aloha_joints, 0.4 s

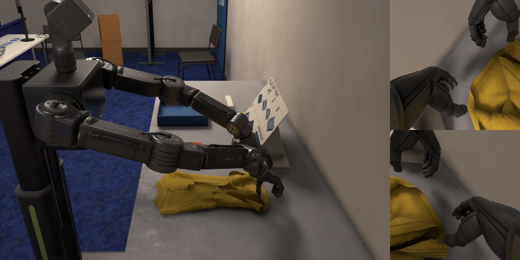R joints 77 13 -99 42 77 -37 21, 714 -96 62, 0 0 -100, 96 30 0, 44, tips 13 11 105, 17 67 105, 3 68 106, -10 68 103, -23 69 91. L joints 77 7 -101 38 77 -37 24, 712 55 62, 0 1 -100, -96 29 1, 45, tips 13 -11 105, 18 -68 105, 3 -68 105, -11 -68 102, -23 -70 92. Torso joints 743. Base. Camera 434 -1044 808, 2 89 -46, 100 -2 1
[1.348, 0.117, -1.762, 0.662, 1.337, -0.654, 0.423, 0.55, 0.013, -0.011, 0.105, 0.018, -0.068, 0.105, 0.003, -0.068, 0.105, -0.011, -0.068, 0.102, -0.023, -0.070, 0.092, 1.343, 0.226, -1.730, 0.736, 1.349, -0.645, 0.365, 0.55, 0.013, 0.011, 0.105, 0.017, 0.067, 0.105, 0.003, 0.068, 0.106, -0.010, 0.068, 0.103, -0.023, 0.069, 0.091, 0.743, 0.000, 0.000, 0.000]

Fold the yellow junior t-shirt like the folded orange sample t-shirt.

[1.355, 0.136, -1.759, 0.707, 1.335, -0.650, 0.416, 0.55, 0.013, -0.011, 0.105, 0.018, -0.068, 0.105, 0.003, -0.068, 0.106, -0.011, -0.068, 0.102, -0.023, -0.070, 0.092, 1.375, 0.355, -1.748, 0.956, 1.309, -0.651, 0.406, 0.55, 0.013, 0.011, 0.105, 0.017, 0.067, 0.105, 0.003, 0.068, 0.106, -0.010, 0.068, 0.103, -0.023, 0.069, 0.092, 0.743, 0.000, 0.000, 0.000]
